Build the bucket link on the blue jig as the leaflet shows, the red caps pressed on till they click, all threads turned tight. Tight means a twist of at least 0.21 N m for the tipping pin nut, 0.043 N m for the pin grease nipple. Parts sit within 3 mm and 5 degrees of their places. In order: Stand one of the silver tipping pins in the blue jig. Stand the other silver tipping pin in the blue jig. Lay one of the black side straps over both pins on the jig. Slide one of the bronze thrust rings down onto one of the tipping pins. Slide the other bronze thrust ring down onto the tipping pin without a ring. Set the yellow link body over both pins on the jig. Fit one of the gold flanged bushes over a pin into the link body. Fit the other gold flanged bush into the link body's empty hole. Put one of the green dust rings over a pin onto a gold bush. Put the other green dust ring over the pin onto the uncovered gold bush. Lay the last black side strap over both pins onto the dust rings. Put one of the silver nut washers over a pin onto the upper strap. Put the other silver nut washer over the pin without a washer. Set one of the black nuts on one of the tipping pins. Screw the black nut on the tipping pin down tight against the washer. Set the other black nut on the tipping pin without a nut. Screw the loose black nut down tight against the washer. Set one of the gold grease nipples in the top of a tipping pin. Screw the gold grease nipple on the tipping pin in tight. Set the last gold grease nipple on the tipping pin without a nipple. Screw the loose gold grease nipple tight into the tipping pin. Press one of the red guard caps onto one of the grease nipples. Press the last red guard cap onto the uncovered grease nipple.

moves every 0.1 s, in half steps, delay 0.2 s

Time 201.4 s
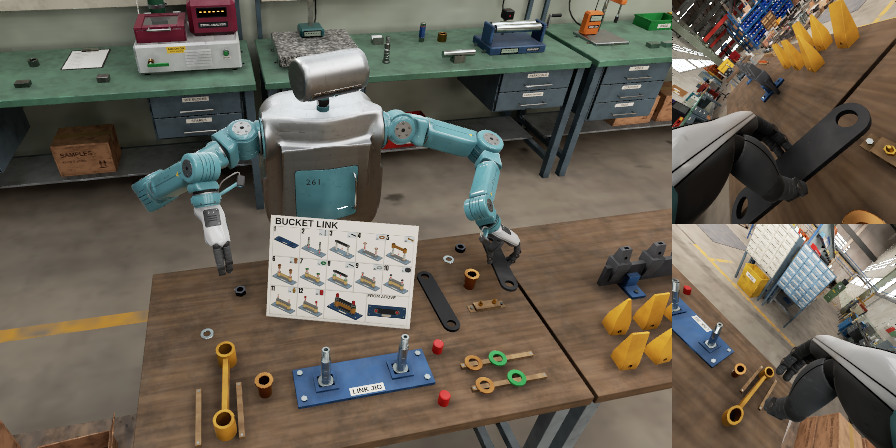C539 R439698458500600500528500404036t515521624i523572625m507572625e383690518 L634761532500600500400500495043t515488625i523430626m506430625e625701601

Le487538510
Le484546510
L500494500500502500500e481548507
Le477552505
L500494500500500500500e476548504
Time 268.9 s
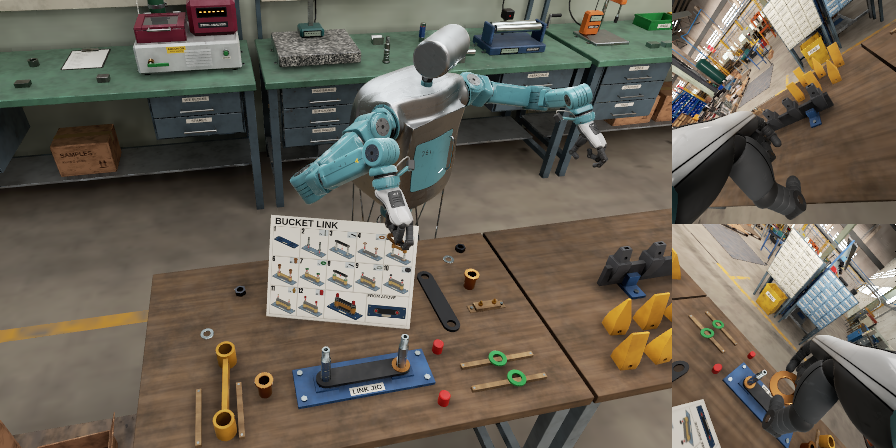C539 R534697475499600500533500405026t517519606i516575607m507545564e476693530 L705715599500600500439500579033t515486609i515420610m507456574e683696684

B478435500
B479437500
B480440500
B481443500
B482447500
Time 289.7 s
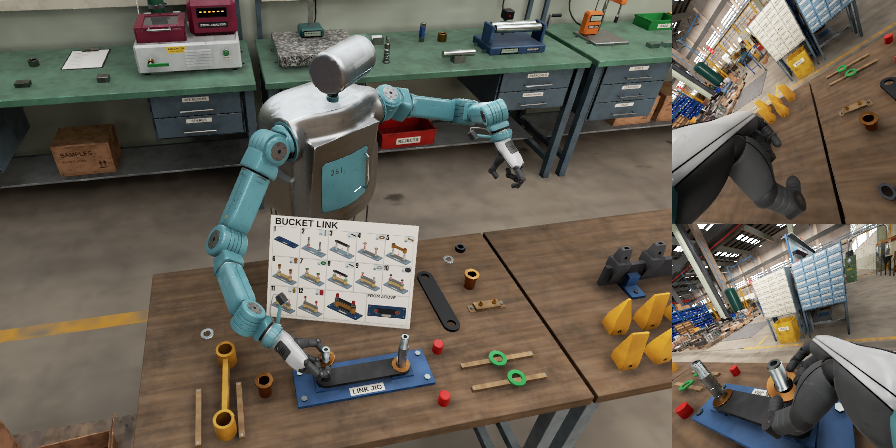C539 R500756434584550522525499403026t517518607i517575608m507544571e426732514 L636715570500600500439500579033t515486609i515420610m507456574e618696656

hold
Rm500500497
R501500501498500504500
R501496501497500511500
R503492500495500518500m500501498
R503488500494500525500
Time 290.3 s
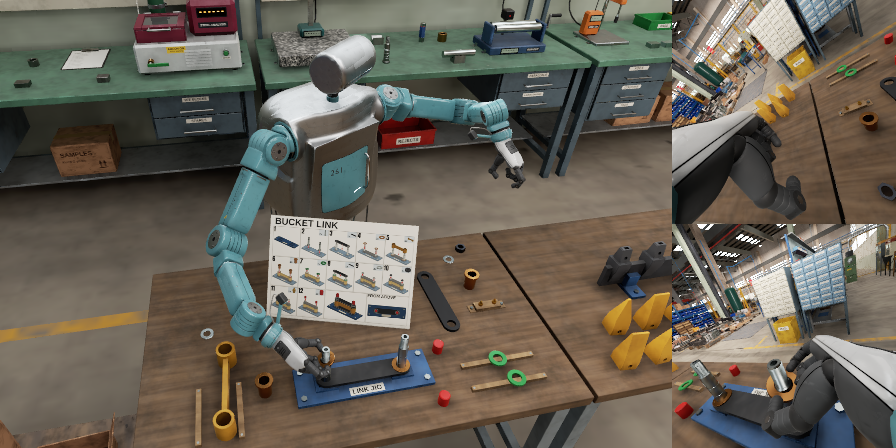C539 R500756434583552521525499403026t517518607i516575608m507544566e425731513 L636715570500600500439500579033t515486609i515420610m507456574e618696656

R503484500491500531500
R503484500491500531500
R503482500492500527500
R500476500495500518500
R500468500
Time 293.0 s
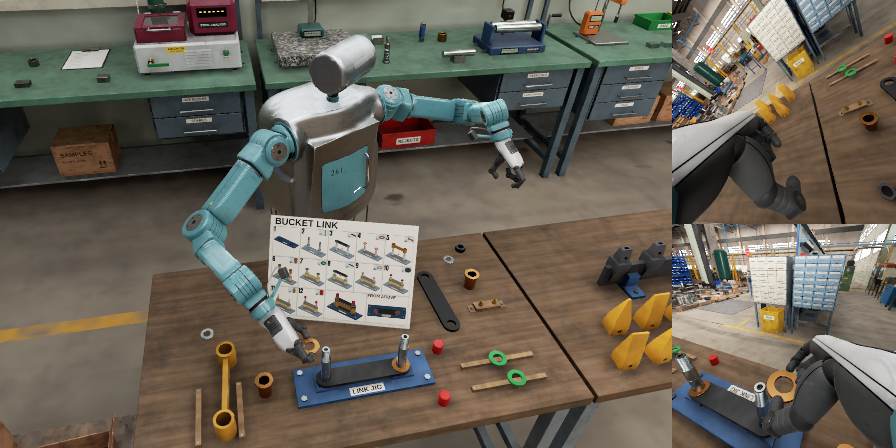C539 R490741431562577516525499403027t516518607i516575608m507545564e415716508 L636715570500600500439500579033t515486609i515420610m507456574e618696656

R544516511501500501500
R534522509
R520528506
R508536503
R501540501
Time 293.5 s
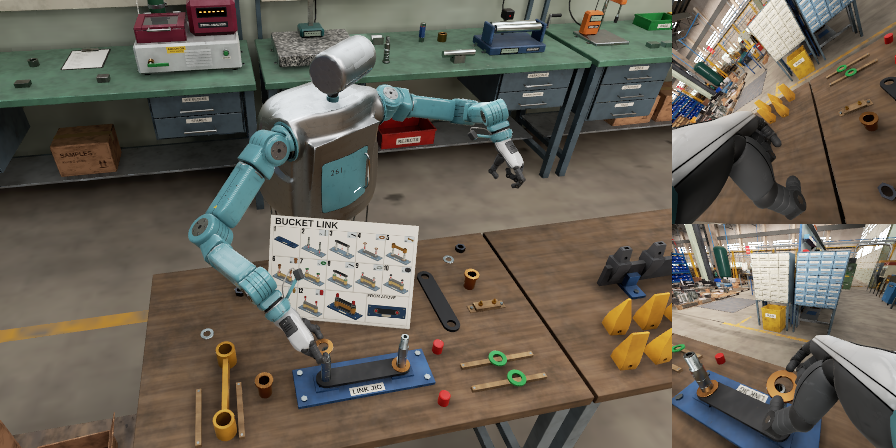C539 R499745433562577516525500403027t516518607i516575608m507545564e419719507 L636715570500600500439500579033t515486609i515420610m507456574e618696656

R499534499
R500524500
R500512500
hold
hold
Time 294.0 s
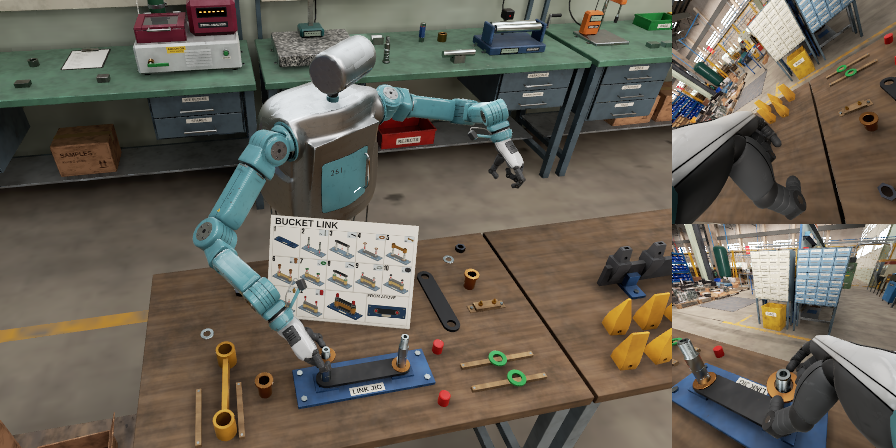C539 R499753434562577517525500403027t516518607i516575608m507545564e421722508 L636715570500600500439500579033t515486609i515420610m507456574e618696656

R500500500
hold
R500502500501500501500
R501506499
R503506500
R503506503
R501504504
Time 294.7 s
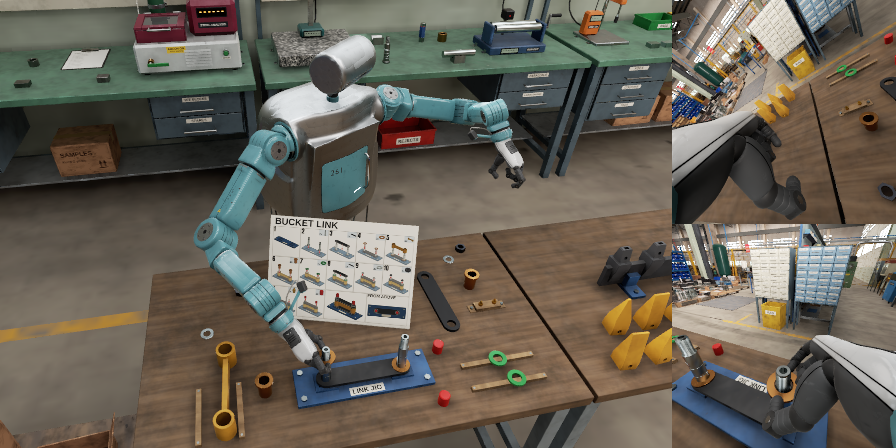C539 R500755434561577517525501403027t516518607i516575608m507545564e421723508 L636715570500600500439500579033t515486609i515420610m507456574e618696656

R498502504
R497500503
R494500500
R493502498
R496502496
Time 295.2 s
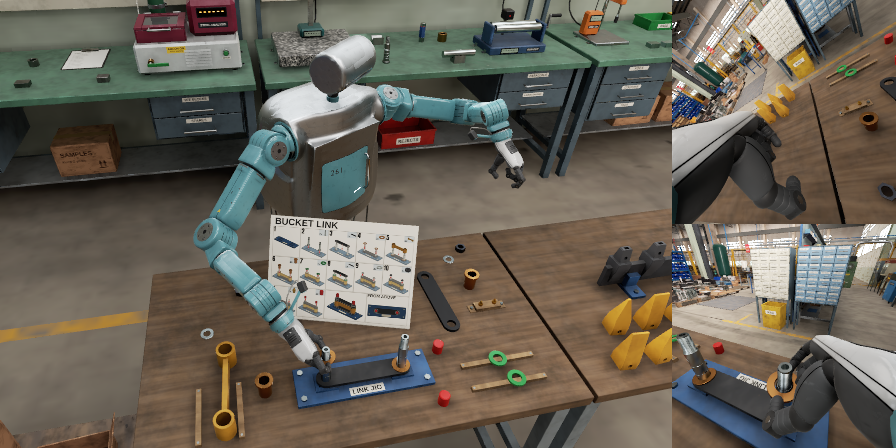C539 R499755434561577517525501403027t516518607i516575608m507545564e421723508 L636715570500600500439500579033t515486609i515420610m507456574e618696656

R500502494
R502500496
R503500497
R506500500
hold
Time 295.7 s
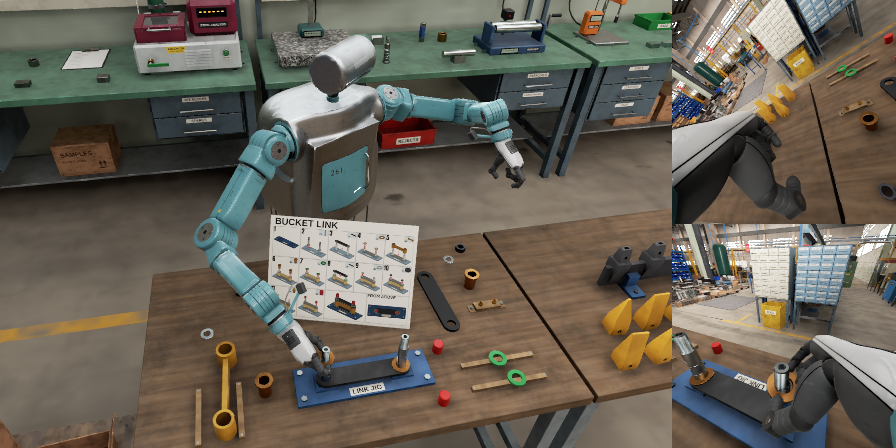C539 R499755433561577517525501403027t516518607i516575608m507545564e421723508 L636715570500600500439500579033t515486609i515420610m507456574e618696656

R504502504
R503502506
R500502506
R497500503
R494500503
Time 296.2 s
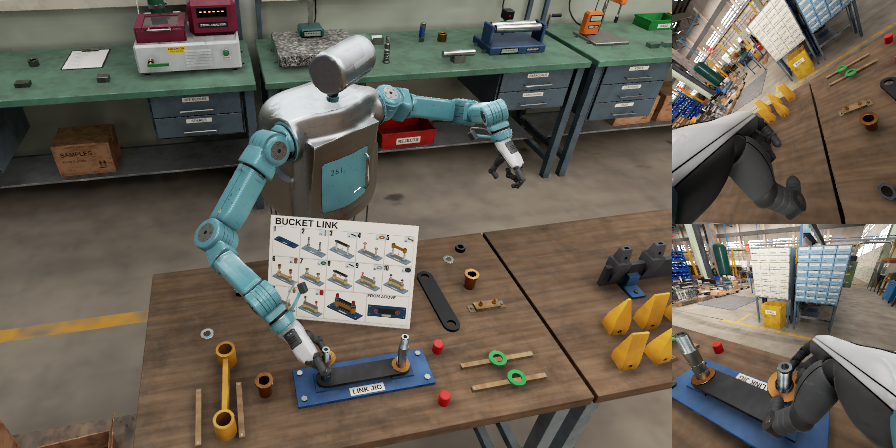C539 R500756434561577517525501403026t516519607i516575608m507545564e421723508 L636715570500600500439500579033t515486609i515420610m507456574e618696656

R493502498
R494502497
R499504496
R502502496
R503500497
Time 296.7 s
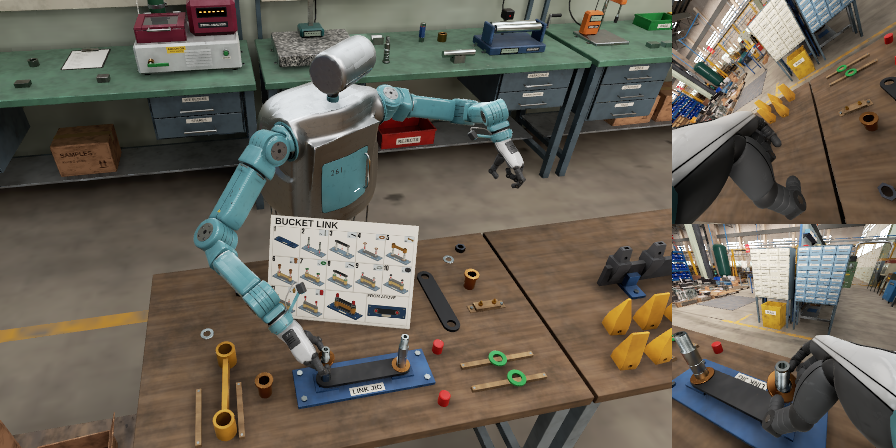C539 R499756434561577517525501403026t517519607i516575608m507545564e421723508 L636715570500600500439500579033t515486609i515420610m507456574e618696656

R504500499
R506500500
R506502503
R504504504
R503506503
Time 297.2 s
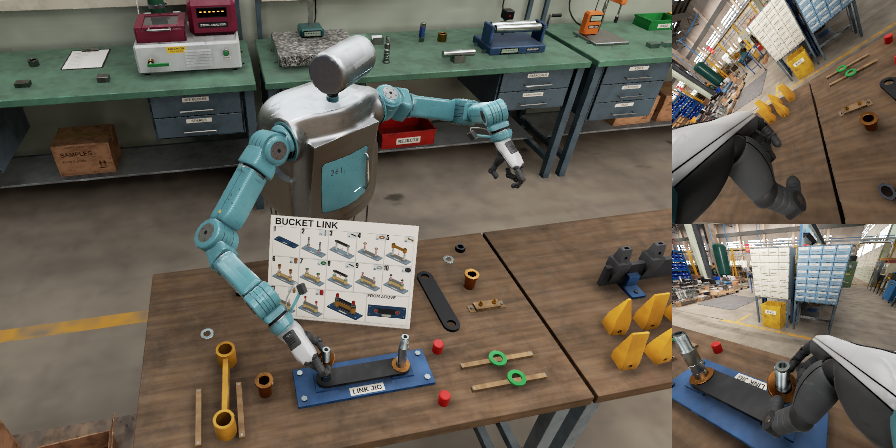C539 R499756434561577517525501403026t516519607i516575608m507545564e422723508 L636715570500600500439500579033t515486609i515420610m507456574e618696656

R501508501
R499508501
R499510501
hold
hold
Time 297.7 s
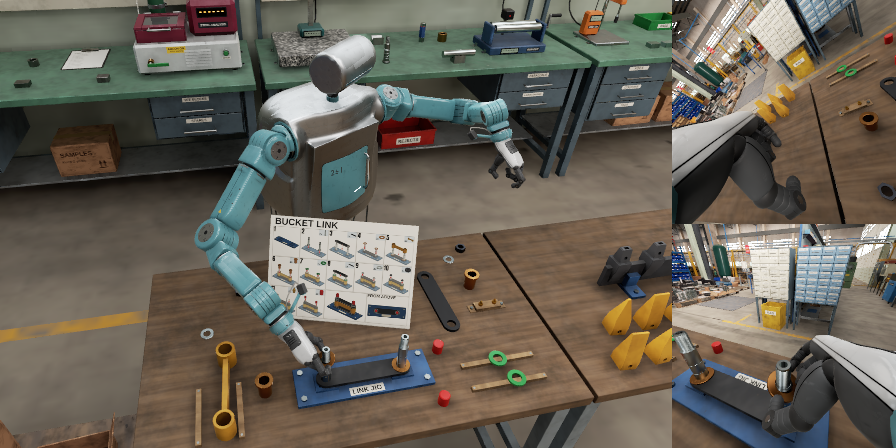C539 R499757434562577516525501403026t517519606i516575607m507545564e422724509 L636715570500600500439500579033t515486609i515420610m507456574e618696656

R500498500
R500490500e493488496
R500484500
R499480499
R500488497
R500496494
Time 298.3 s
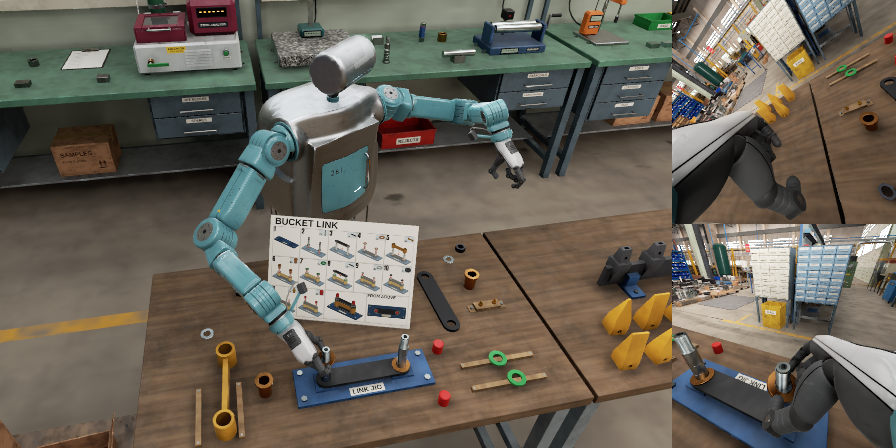C539 R499755434561577517525501403026t517519607i516575608m507545564e421722508 L636715570500600500439500579033t515486609i515420610m507456574e618696656

R502504496
R501508499
R500508500
R497506500
R496504501
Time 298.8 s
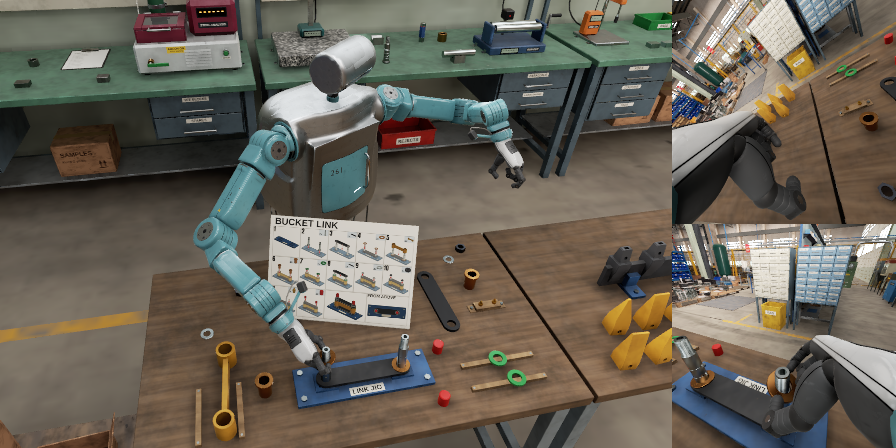C539 R500754433561577517525501403026t517519607i516575608m507545564e421722507 L636715570500600500439500579033t515486609i515420610m507456574e618696656

R496502501
R497500503
R498500504
R500500506
R501502504
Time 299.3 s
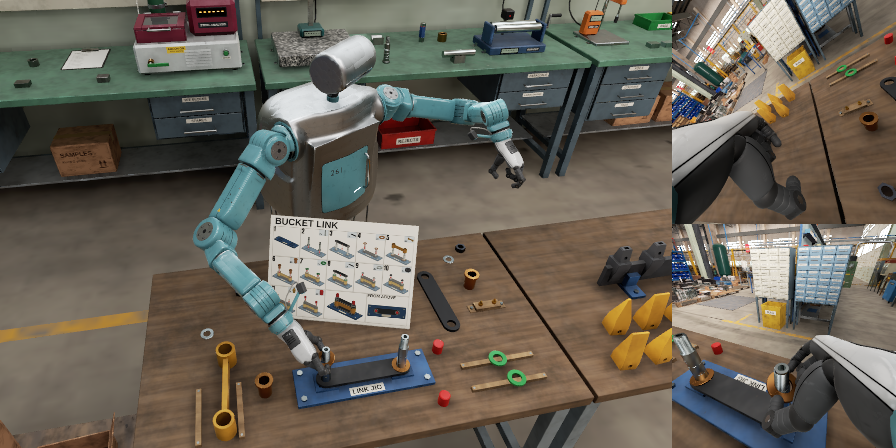C539 R499755434561577517525501403026t517519607i516575608m507545564e420722508 L636715570500600500439500579033t515486609i515420610m507456574e618696656

R506502503
R507502502
R504502499
R503500494
R500500494
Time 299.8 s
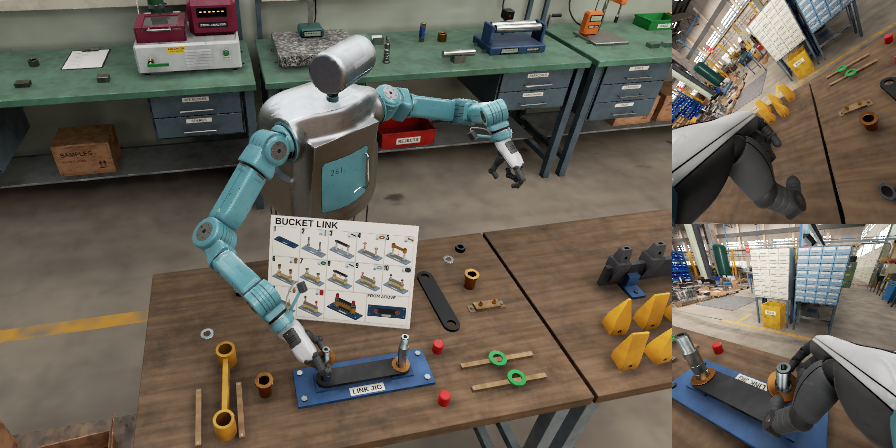C539 R500756434561577517525501403026t516519607i516575608m507545564e421722508 L636715570500600500439500579033t515486609i515420610m507456574e618696656

R499502496
R494502497
R494500500
R494500503
R497500503
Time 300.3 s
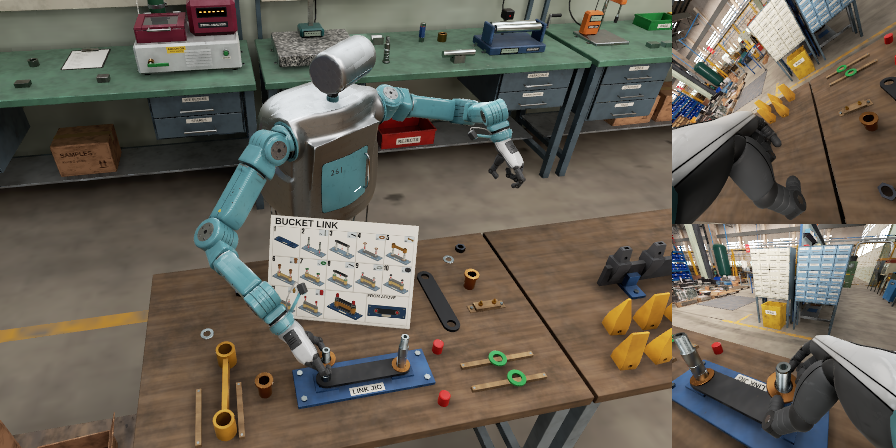C539 R499756433561577517525501403026t517518607i516574608m507545564e421722508 L636715570500600500439500579033t515486609i515420610m507456574e618696656

R498502504
R503502506
R506502503
R506500500
R504500499
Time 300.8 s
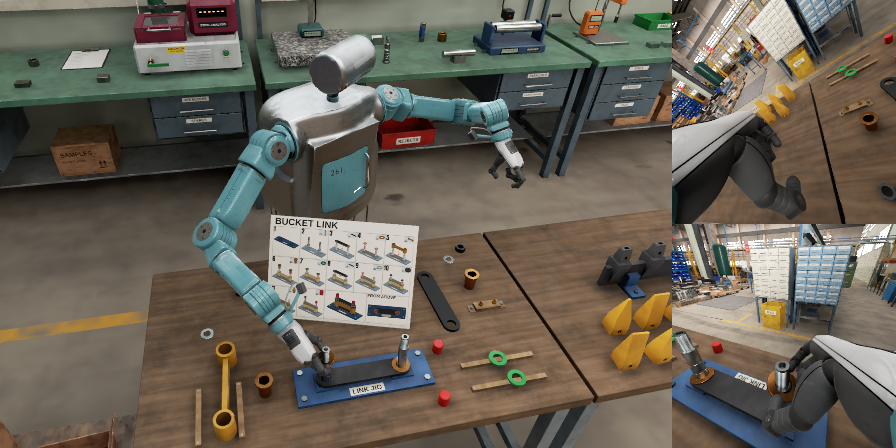C539 R499756434561577517525501403026t517519607i516575608m507545564e421722508 L636715570500600500439500579033t515486609i515420610m507456574e618696656

R504500496
R502500496
R499502496
R497504497
R499506499
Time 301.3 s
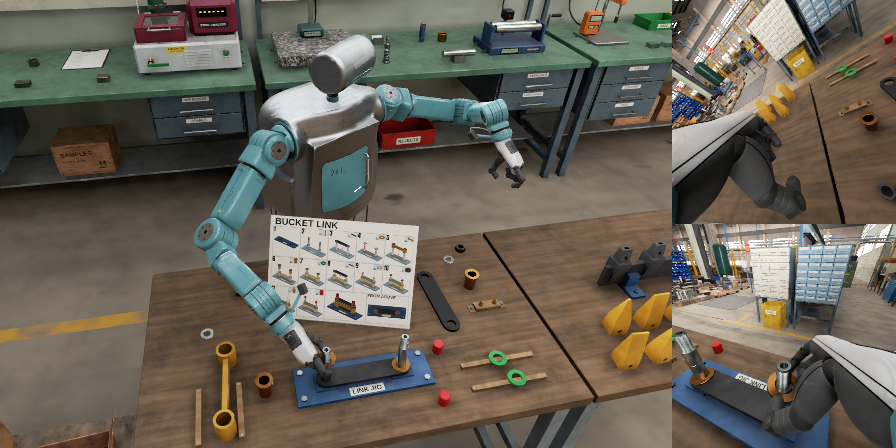C539 R500756433561577517525501403026t516519607i516575608m507545564e422723508 L636715570500600500439500579033t515486609i515420610m507456574e618696656

R497508500
R499508501
hold
hold
hold
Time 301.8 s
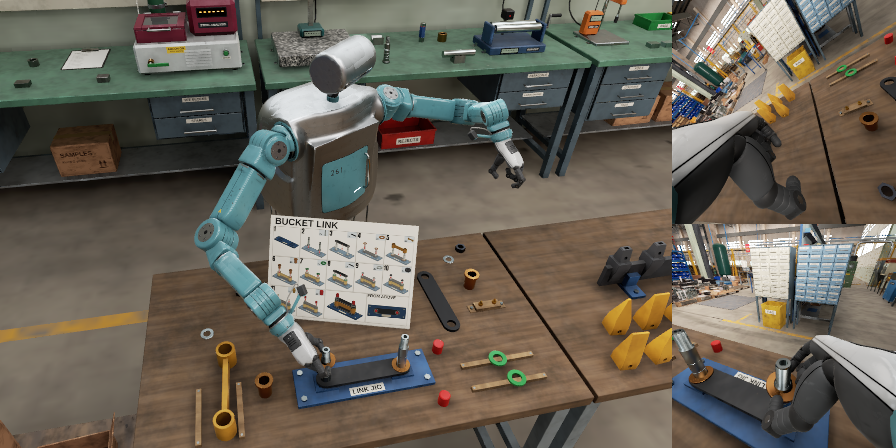C539 R499758434561577517525501403026t517518607i516574608m507545564e421723508 L636715570500600500439500579033t515486609i515420610m507456574e618696656

R500516500
R499532501
R499548501
R499556501
R499558501
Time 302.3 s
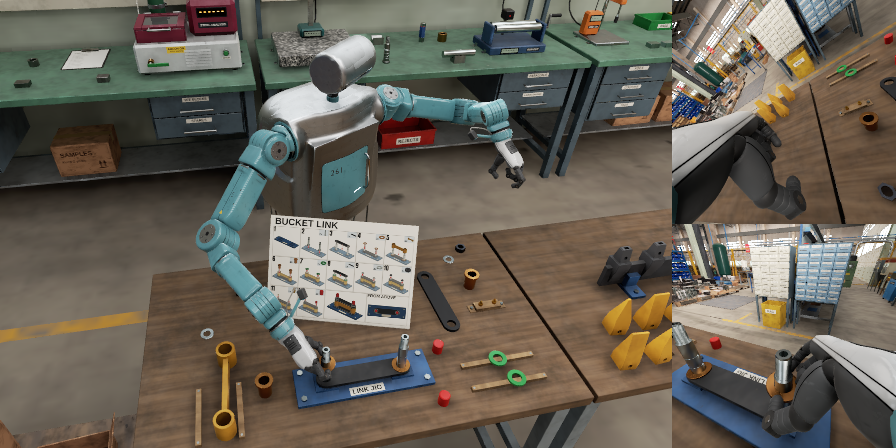C539 R499763434561577517525501403026t517519607i516574608m507545564e423725509 L636715570500600500439500579033t515486609i515420610m507456574e618696656

R499550501
R499536501
R499524501
hold
hold
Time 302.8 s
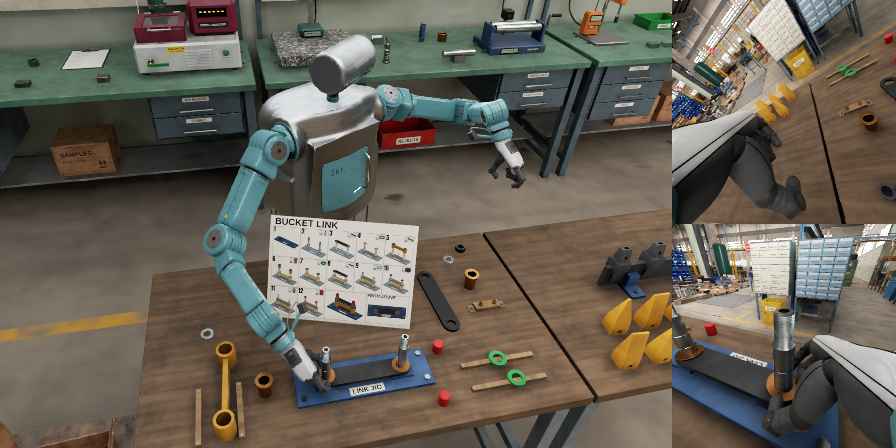C539 R499775434561577517525501403026t517519607i516575608m507545564e426729511 L636715570500600500439500579033t515486609i515420610m507456574e618696656

hold
Rt500502500i501498500
Rt500499500i500499500
R501502501t499499500i500501500
Rt499498500i499502500
Rt500497501i500503500
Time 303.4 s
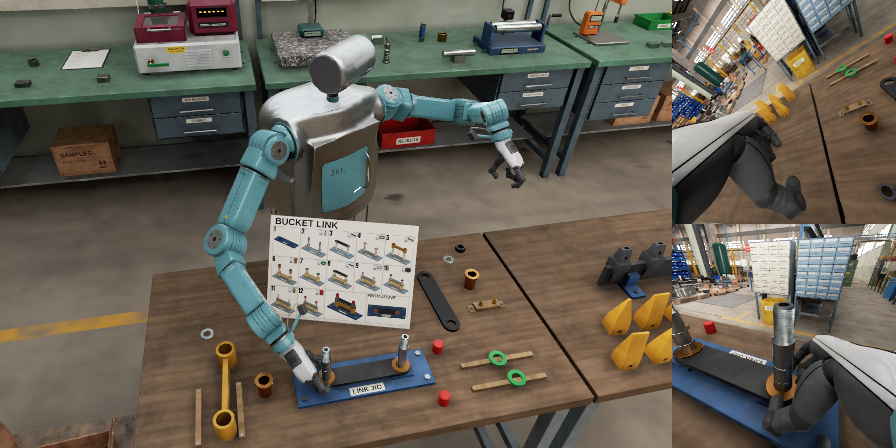C539 R499775434561577517525501403027t517519607i517575608m507545564e426730511 L636715570500600500439500579033t515486609i515420610m507456574e618696656

Rt500496502i499504501
Rt500497502i499504502
Ri499504503
R496496498m500500501
R490486496i500500501m500499505
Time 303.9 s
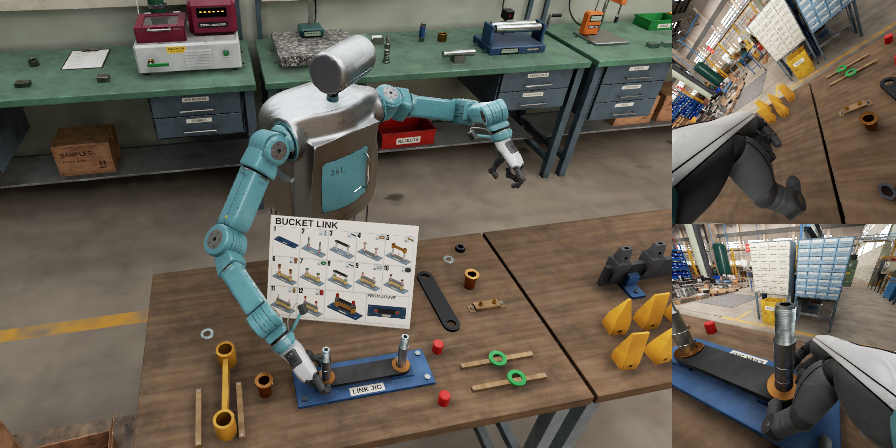C539 R499775434561577517525501403033t516515609i516580609m507545564e426730511 L636715570500600500439500579033t515486609i515420610m507456574e618696656

R479472492i500499500m500499507
R466458491t499499500m500499507
R459448489m500500505
R458446488
R465456489m500500502
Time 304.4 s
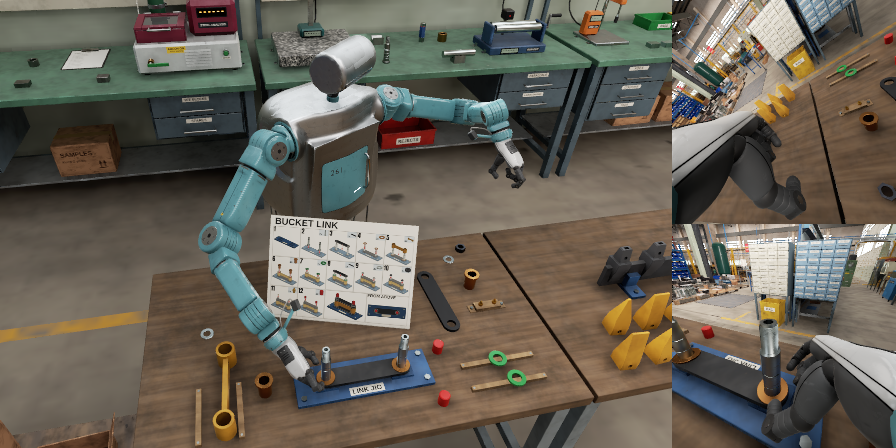C539 R493767432561577517525501403033t515514609i515580610m507544572e421725510 L636715570500600500439500579033t515486609i515420610m507456574e618696656

R476468492
R486482497
R493492498
R499498499
hold
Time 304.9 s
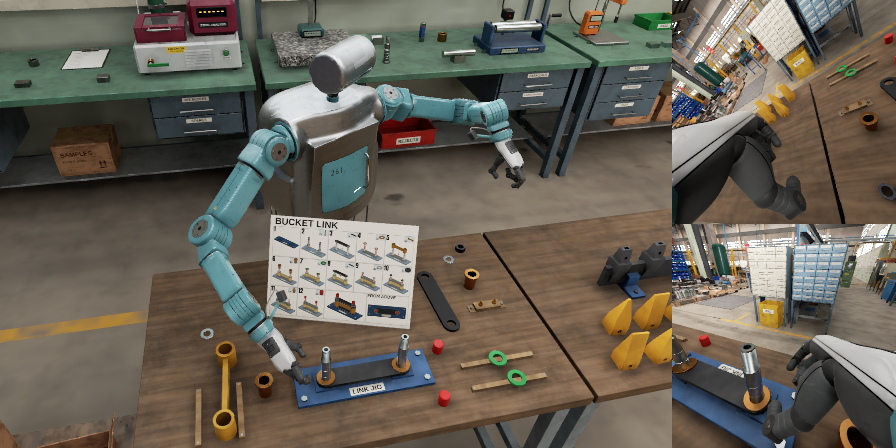C539 R487760431561577517525501403033t515514609i515580610m507544574e417721510 L636715570500600500439500579033t515486609i515420610m507456574e618696656

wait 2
Rt501498503i500503504m499500504
Rt502492511i501511512m499501521
Rt501483514i503520514m498522542
Rt498478510i504518509m498555545
Rt500484504i505513502m499554529
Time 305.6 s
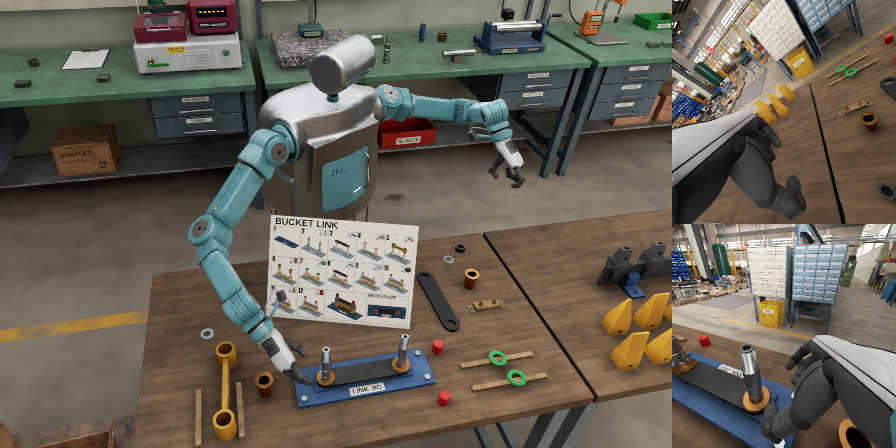C539 R487760431561577517525501403049t517506619i516593622m505546597e417721510 L636715570500600500439500579033t515486609i515420610m507456574e618696656

Rt500490500m500540509
Rt500496500m500519500
hold
hold
R497484500500502500500
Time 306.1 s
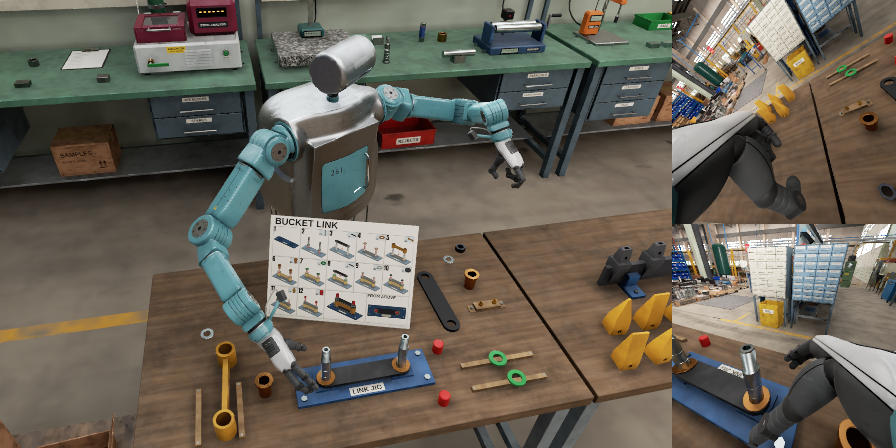C539 R487759431561577517525501403096t516488623i521606624m504605626e417721510 L636715570500600500439500579033t515486609i515420610m507456574e618696656

R494468500501504501500t500503501i500493502m500498500
R484454498503514506500t500508501i500487501m500492500
R473452498507524510500t500513501i500485501m500488500
R465458498508530511500t500513501i500489500m500488500
R462470498510532513500t500511500i500490500m500488500
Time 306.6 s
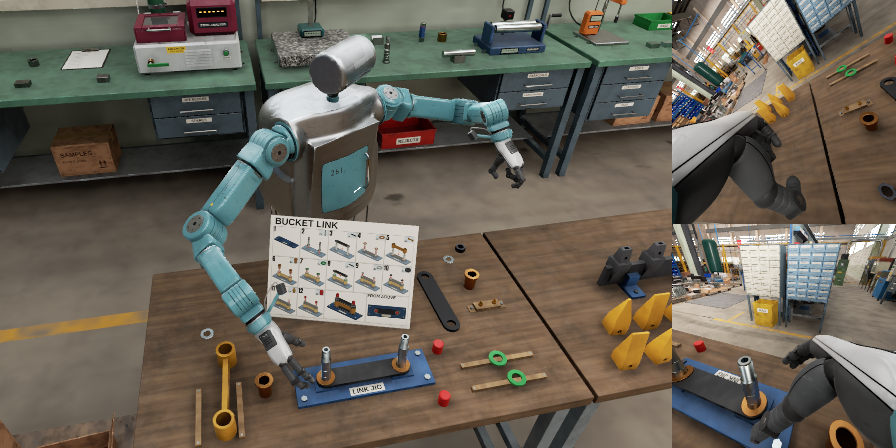C539 R484751430560579513515504401085t515496625i521593626m504599625e412715510 L636715570500600500439500579033t515486609i515420610m507456574e618696656

R462474498510534516500t500512500i500489500m500488500
R460476499510536516500t500511500i500489500m500488500
R459476498508536514500t500511500i500489500m500488500
R460478496508534514500t500510500i500493500m500488500
R462482498510534516500t500509500i500494500m500493500
